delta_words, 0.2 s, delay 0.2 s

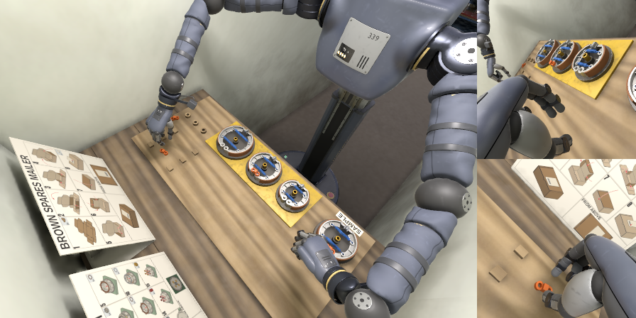R -253 704 547, 0 100 0, -59 0 -81, 12, tips 15 28 124, 15 65 126, 6 44 74, -10 40 66, -21 39 60. L 203 657 135, -17 97 17, 24 21 -95, 31, tips 15 -24 124, 24 -70 125, 7 -70 126, -10 -40 66, -22 -39 60. Base. Camera 800, 3 83 55, 100 -3 0

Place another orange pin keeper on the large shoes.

R left 42 down 28 away 13 ccw 2 close 1t500500500i500500500m500500500r500500500l500500500 L up 1 near 1 close 1t500500500i500501500m500500500r500500499l500500500 B500500500
